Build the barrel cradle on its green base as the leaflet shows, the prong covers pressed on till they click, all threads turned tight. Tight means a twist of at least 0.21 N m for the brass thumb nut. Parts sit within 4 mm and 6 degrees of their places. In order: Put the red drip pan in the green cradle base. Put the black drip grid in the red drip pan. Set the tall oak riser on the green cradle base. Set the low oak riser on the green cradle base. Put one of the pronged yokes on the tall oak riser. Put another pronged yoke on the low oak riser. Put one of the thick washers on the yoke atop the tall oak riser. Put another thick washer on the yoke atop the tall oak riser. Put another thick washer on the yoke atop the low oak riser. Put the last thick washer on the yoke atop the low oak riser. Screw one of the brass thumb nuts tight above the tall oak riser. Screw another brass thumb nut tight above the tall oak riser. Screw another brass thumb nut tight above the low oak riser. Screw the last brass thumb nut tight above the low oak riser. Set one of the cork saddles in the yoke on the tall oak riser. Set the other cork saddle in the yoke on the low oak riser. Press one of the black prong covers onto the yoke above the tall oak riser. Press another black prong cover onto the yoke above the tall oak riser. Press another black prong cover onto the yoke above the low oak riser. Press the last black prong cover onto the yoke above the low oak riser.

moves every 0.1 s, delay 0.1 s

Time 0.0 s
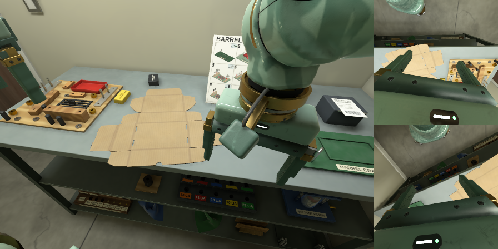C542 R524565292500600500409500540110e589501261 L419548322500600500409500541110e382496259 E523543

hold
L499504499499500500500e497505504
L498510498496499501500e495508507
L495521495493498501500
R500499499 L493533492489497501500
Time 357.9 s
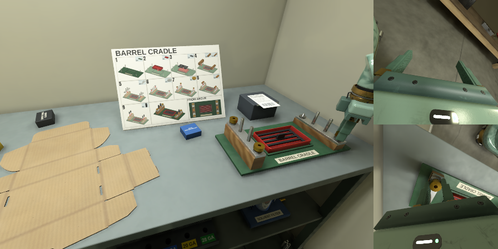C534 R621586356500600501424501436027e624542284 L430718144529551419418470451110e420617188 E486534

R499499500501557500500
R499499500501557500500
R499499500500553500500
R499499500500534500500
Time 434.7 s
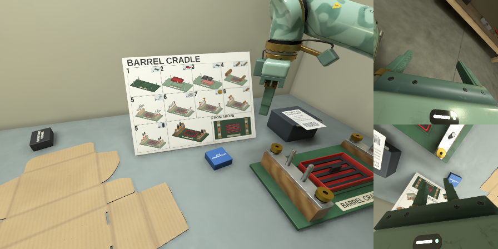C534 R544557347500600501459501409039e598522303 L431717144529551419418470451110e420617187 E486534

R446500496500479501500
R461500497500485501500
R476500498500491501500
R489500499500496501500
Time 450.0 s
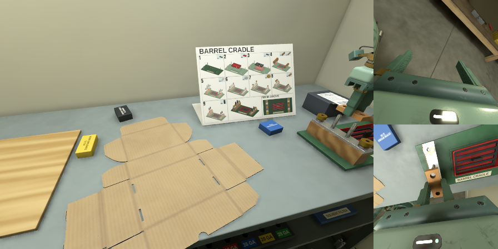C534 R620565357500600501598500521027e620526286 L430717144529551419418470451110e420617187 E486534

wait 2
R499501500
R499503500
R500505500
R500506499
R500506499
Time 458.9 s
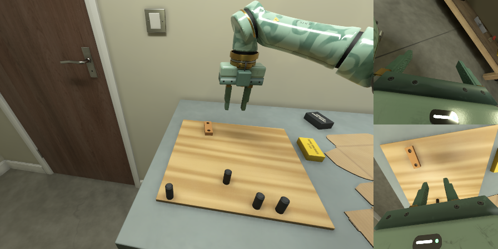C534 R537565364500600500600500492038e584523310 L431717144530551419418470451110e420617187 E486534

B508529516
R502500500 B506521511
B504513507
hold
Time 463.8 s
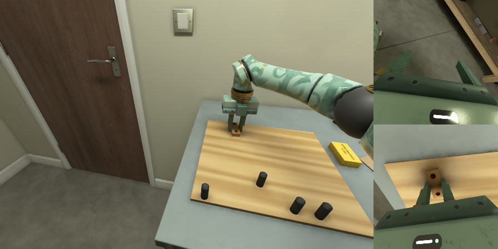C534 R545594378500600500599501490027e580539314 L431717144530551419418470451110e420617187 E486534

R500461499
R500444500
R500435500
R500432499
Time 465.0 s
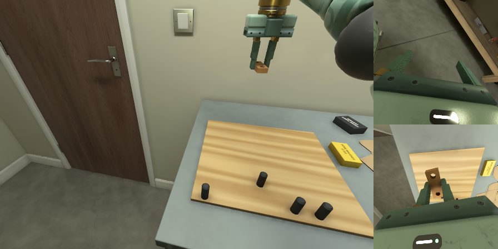C534 R556537374500600501600500494027e568509308 L431717144530551419418470451110e420617187 E486534

R543495485500495500500
R555497480499494500500
R565499477499493501500
R567499477500492500500
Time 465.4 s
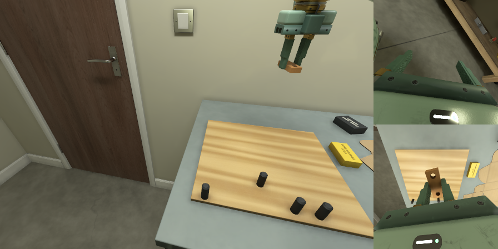C534 R578536367499600501600501503027e590507300 L430717144529551419418470451110e420617187 E486534

R565499477500492500500
R565498477500493500500
R565499477499493499500
R565499478499493499500e524507482
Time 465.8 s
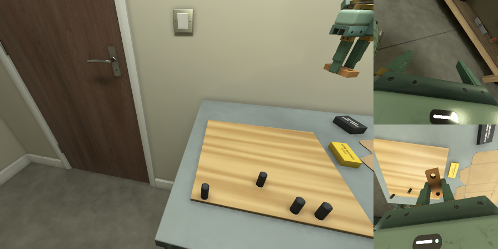C534 R605536358499600501599501514027e606508290 L430717144529551419418470451110e420617187 E486534

R559498480500493499500
R552498482500494500500
R538498486500496499500
R524498491500498499500
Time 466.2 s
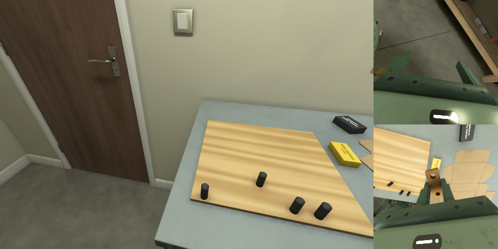C534 R627536350499600501597501522027e612510285 L430717144529551419418470451110e420617188 E486534

R512499496
hold
hold
hold
hold
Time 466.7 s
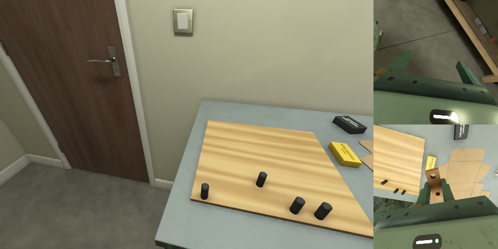C534 R630536349500600501597500523027e613510284 L430717144529551419418470451110e420617187 E486534

B499497499
B499494498
B498490497
B497487495
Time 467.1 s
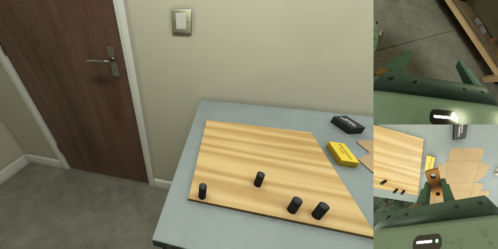C534 R630535349500600501597500523027e613510284 L430717144530551419418470451110e420617187 E486534

B496483494
B496480493
B495476492
B495473490
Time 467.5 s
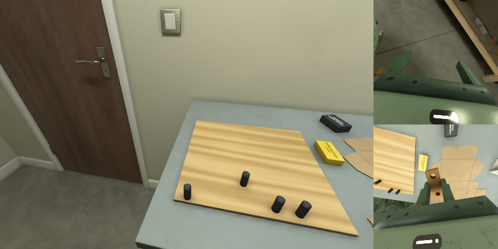C534 R630535349500600501597500523027e613510284 L431717144530551419418470451110e420617187 E486534

B494470489
B493467488
B492464487
B491461486
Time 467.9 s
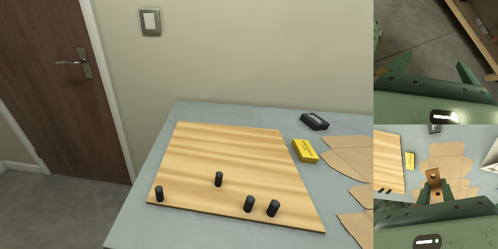C534 R630535349500600501597500523027e613510285 L431717144530551419418470451110e420617187 E486534

B491459485
B491456484
B490454483
B489452482
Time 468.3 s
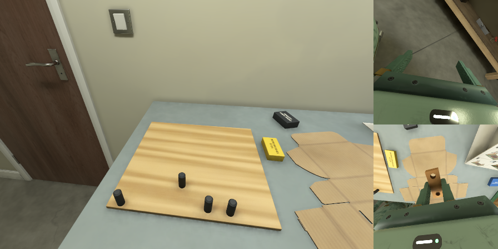C534 R630535349500600501597500523027e613509284 L431717144530551419418470451110e420617187 E486534

B489450482
B489448481
B488446481
B488446480
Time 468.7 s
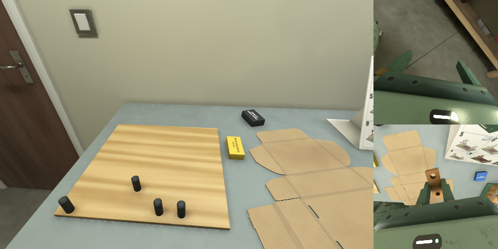C534 R630536349500600501597500523027e613510284 L430717144529551419418470451110e420617187 E486534

B488445480
B488444480
B487443480
B487443479
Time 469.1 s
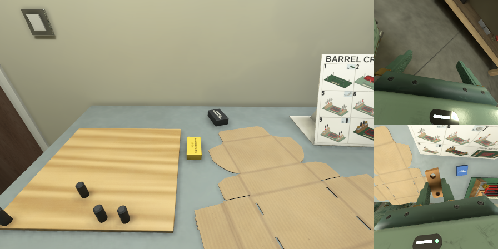C534 R630536349500600501597500523027e613510284 L430717144529551419418470451110e420617187 E486534

B487442479
B487442479
B488443479
B488444479
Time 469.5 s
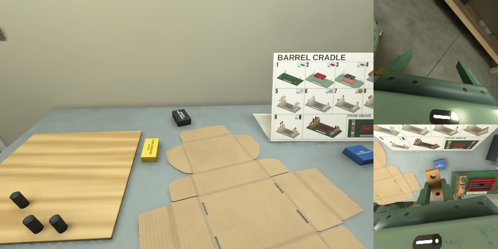C534 R630536349500600501597500523027e613510284 L430717144529551419418470451110e420617187 E486534

B488445480
B488445481
B488447481
B488449481
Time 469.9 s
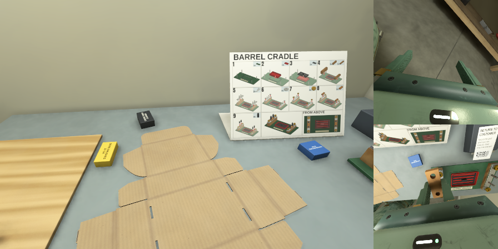C534 R630536349500600501597500523027e612510284 L430717144529551419418469451110e420617187 E486534

B489450482
B490451483
B490453483
B490456484
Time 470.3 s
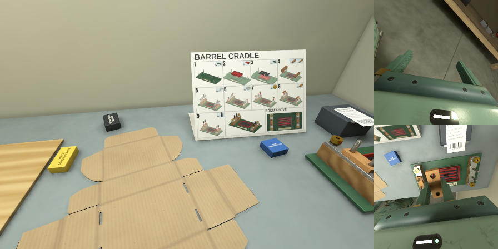C534 R630536349500600501597500523027e612510284 L430717144529551419418469451110e420617187 E486534

B491458485
B492461486
B492464487
B492467488
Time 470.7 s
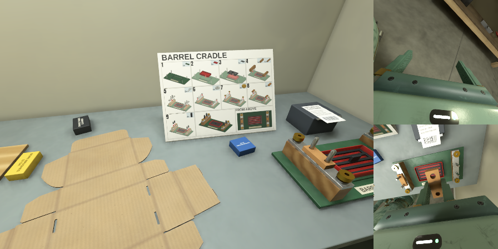C534 R630536349500600501597500523027e612510284 L430717144529551419418469451110e420617187 E486534

B493470489
B495473490
B495476491
B496479492
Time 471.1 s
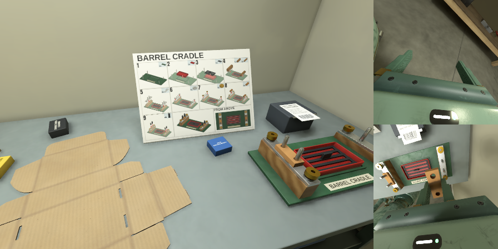C534 R630536349500600501597500523027e613510284 L430717144529551419418469451110e420617187 E486534

B496483494
B497487495
B498490497
B499493498
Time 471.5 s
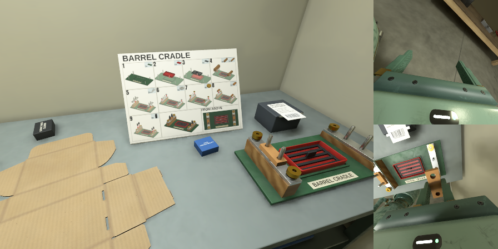C534 R630536349500600501597500523027e613510285 L430717144529551419418470451110e420617188 E486534

hold
hold
hold
hold
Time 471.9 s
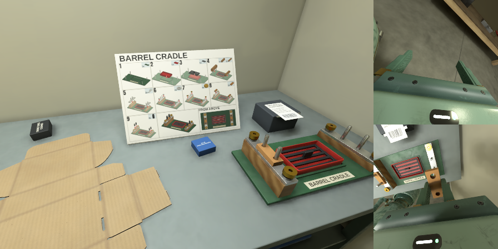C534 R630535349500600501597500523027e613510285 L431717144529551419418470451110e420617187 E486534

hold
hold
hold
R499506500
R498515500
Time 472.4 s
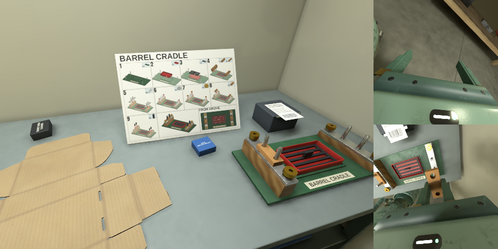C534 R630536349500600501597500523027e613510284 L430717144529551419418470451110e420617187 E486534

R498530501e519524494
R497541502
R496551502
R495553502
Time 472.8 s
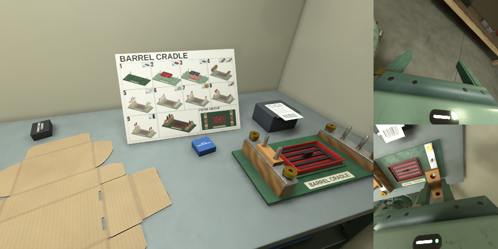C534 R629550350500600501597500523027e621522282 L430718144529551419418470451110e420617188 E486534

R495548501500499500500
R496538501
R497526501
R499515500
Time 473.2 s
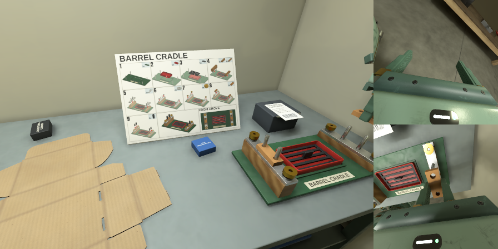C534 R627569351500600501597500524027e625531280 L430718144529551419418470451110e420617188 E486534

R500507500
hold
hold
hold
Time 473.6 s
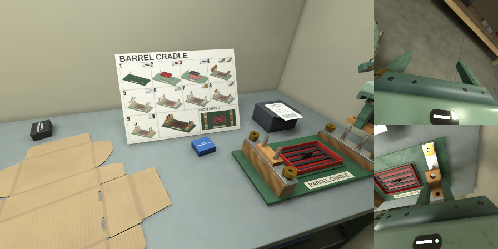C534 R627572351500600501597500523027e626532280 L430718144529551419418470451110e420617188 E486534

hold
R499501499
R499503499
R500505500
R500505500
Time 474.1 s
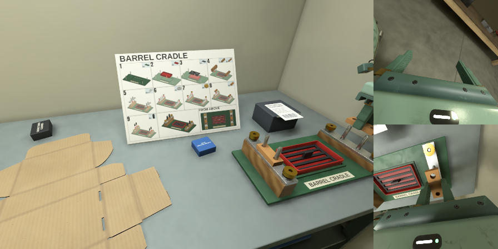C534 R627573351500600501597500524027e626532280 L430718144529551419418470451110e420617188 E486534

R500505500
R500505499
R500506499
R500506500
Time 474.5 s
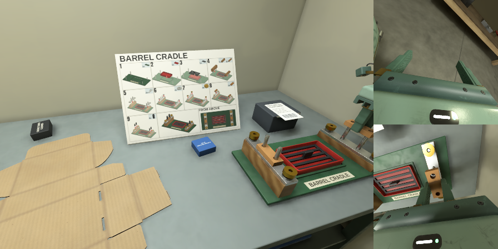C534 R627576351500600501597500523027e626533279 L430718144529551419418470451110e420617188 E486534

R500505500
R500505500
R500505499
R500506499
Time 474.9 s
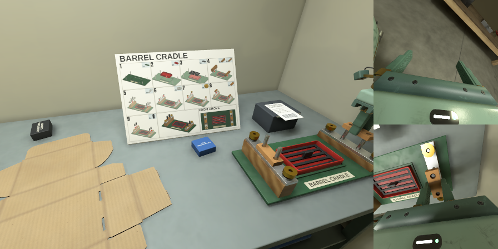C534 R627578351500600501597500523027e626534279 L430718144529551419418470451110e420617188 E486534

R500505500
R500505500
R500505500
R500506499
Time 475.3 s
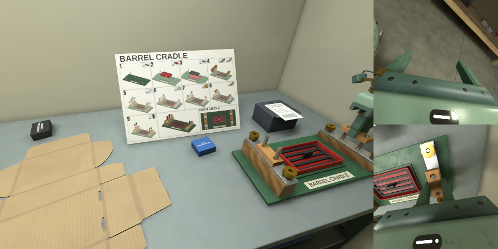C534 R627580351500600501597500523027e627535279 L430718144529551419418470451110e420617188 E486534

R500506500
R500505500
R500505500
R500506499
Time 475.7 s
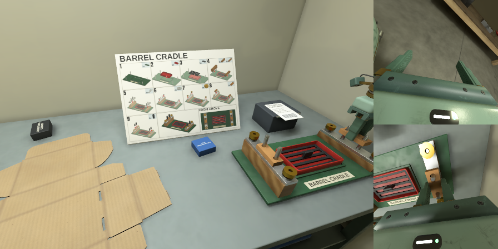C534 R627583351500600501597500523027e627536279 L430718144529551419418470451110e420617188 E486534

R500506499
R500505500
R499505500
R499505500
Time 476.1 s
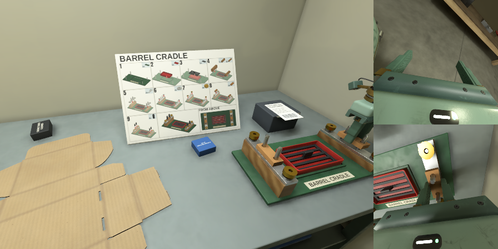C534 R627586351500600501597500523027e627537278 L430718144529551419418470451110e420617188 E486534

R500505500
R500505500
R500505499
hold
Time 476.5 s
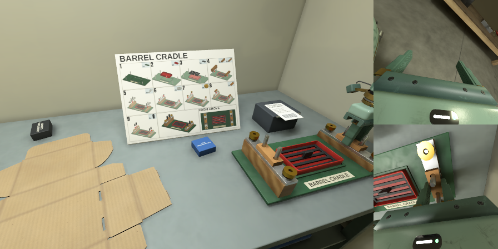C534 R627588351500600501597500523027e627538278 L430718144529551419418470451110e420617188 E486534

hold
R500500500
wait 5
R500500500500500500511
hold
hold
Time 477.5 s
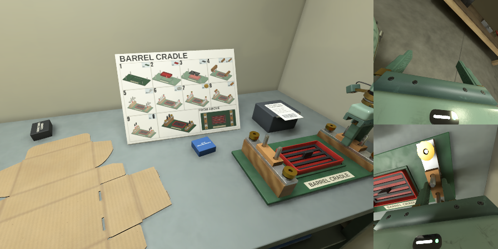C534 R627588351500600501597500524038e627538278 L430718144529551419418470451110e420617188 E486534

R500499499
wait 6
R500495500
R500486500
R499472500
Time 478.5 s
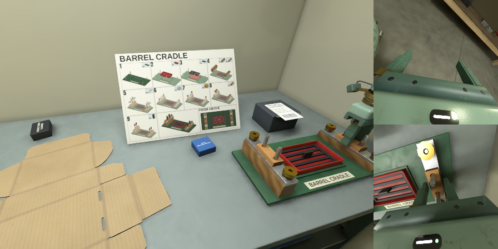C534 R627585351500600501597500523038e627537278 L430718144529551419418470451110e420617188 E486534

R496457499
R487452498
R474459498500499500500
R458473497
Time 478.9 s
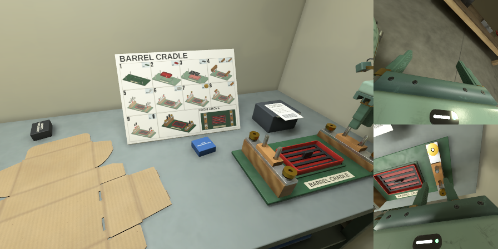C534 R621568351500600501597500524038e625531280 L430718144529551419418470451110e420617188 E486534

R443487496
R434495495499499500500
R430499495499498501500
R428499495500498501500
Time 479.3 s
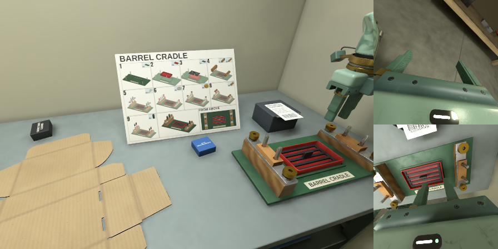C534 R595564349500600501597499526038e622528284 L430718144529551419418470451110e420617188 E486534

R428500495
R428500494500499501500e477492523
R428500495e472490525
R428499495500499501500
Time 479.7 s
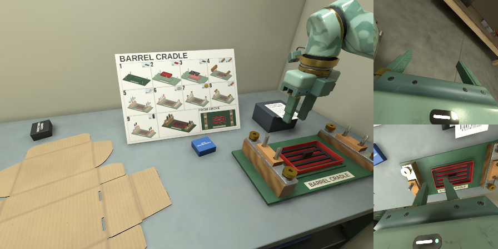C534 R565564347500600501596499527038e612525294 L430718144529551419418470451110e420617188 E486534

R428500495500498501500
R428500495
R428500495500499501500
R428500494500499502500
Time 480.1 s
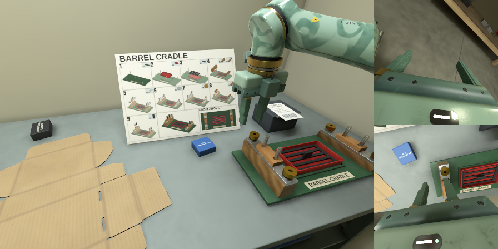C534 R535563345500600501596500529038e594522305 L430718144529551419418470451110e420617188 E486534

R428500495
R431499495500499501500
R438499495500498501500
R451500496
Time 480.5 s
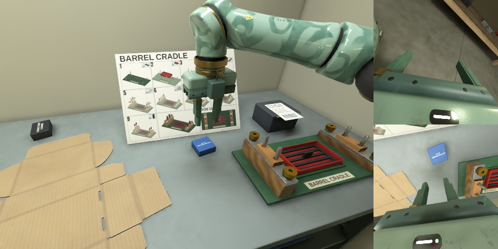C534 R507563343500600500595500531038e572521312 L431718144530551419418470451110e420617188 E486534

R467501498
R481500499
R492500500
hold
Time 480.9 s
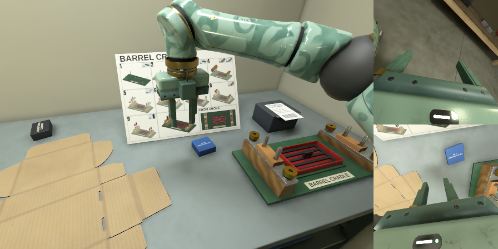C534 R497563342499600500595501532038e563521313 L431718144530551419418470451110e420617188 E486534

R500500500
hold
B500501501
B500505503
B499512506
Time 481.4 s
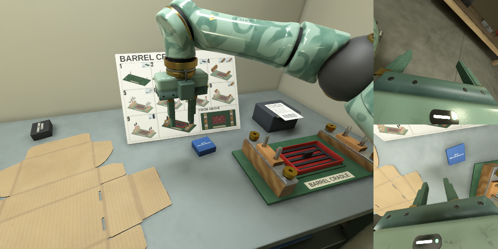C534 R497563342499600500595501532038e562521313 L430718144529551419418470451110e420617188 E486534

B499519510
B498526514
B498532518
B497537521
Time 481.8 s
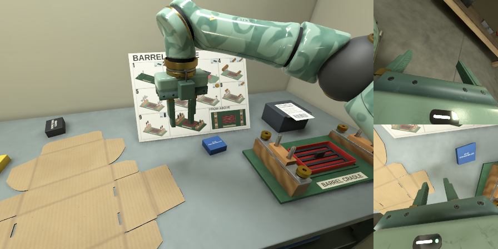C534 R497564342498600500595501532038e560521313 L430718144529551419418469451110e418617186 E486534

B497542524
B497548527
B496552529
B496555531
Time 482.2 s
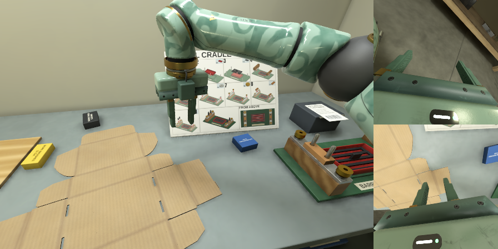C534 R497564342499600500595501532038e559521313 L430718144529551419418470451110e418617186 E486534

B495558533
B495561534
B495562534
B495562535
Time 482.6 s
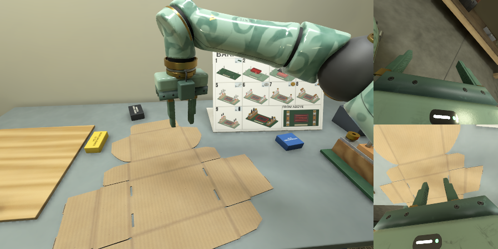C534 R497564342499600500595501532038e559521313 L431718144530551419418470451110e417617186 E486534

B495563535
B495562535
B495560533
B495558532
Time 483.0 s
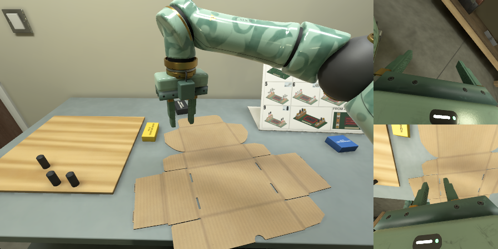C534 R497564342499600500595501532038e559521313 L431718144530551419418470451110e418617186 E486534

B496555531
B496551529
B497546526
B497541523
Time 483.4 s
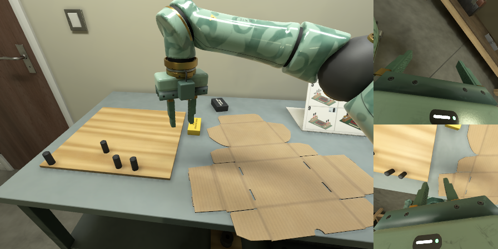C534 R497564342499600500595501532038e560521313 L431718144530551419418470451110e419617186 E486534

B497536520
B498531517
B499524514
B499517510
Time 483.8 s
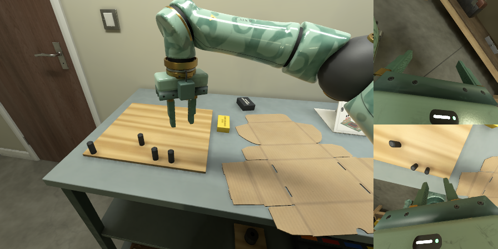C534 R497563342499600500595501532038e562521313 L431718145530551419418470451110e420617187 E486534

B499511506
hold
hold
hold
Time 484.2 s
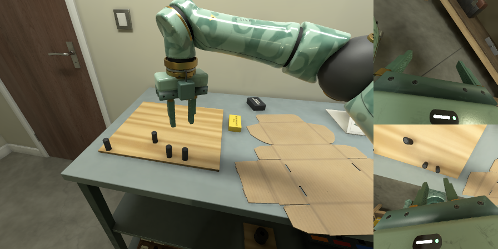C534 R497563342499600500595501532038e563521313 L431718145530551419418470451110e421617188 E486534

hold
hold
R502501500500500500490
R504504501
